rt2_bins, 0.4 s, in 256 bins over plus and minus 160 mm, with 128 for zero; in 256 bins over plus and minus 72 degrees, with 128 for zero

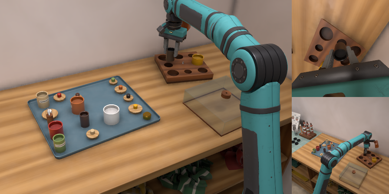R 852 155 99, 0 0 -100, 61 79 0, 39. Base. Camera -353 460 748, 80 -13 -59, -13 -99 4

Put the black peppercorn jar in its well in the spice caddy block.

0 128 129 126 128 128 128 255 128 128 128
